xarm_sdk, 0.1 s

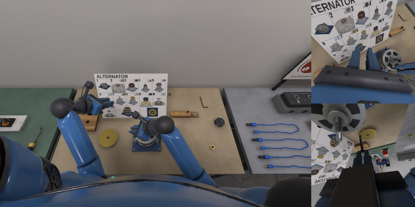R 349 136 189, 15 66 -73, -98 21 -1, 9. L 457 264 265, 60 -38 -71, -53 -85 0, 20. Base. Camera 99 6 848, 53 4 -84, 8 -100 0
right.set_servo_cartesian([349.4, 135.5, 188.6, -179.4, 42.7, -101.6])
right.set_gripper_position(79)
left.set_servo_cartesian([457.2, 263.7, 265.4, 179.6, -45.0, -31.8])
left.set_gripper_position(182)
base.move(0.0, 0.0, 0.0)

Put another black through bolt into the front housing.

right.set_servo_cartesian([336.4, 140.5, 171.3, -179.6, 42.8, -99.4])
right.set_gripper_position(4)
left.set_servo_cartesian([457.3, 263.8, 266.1, 179.6, -45.0, -31.8])
base.move(0.1, 0.0, 0.0)
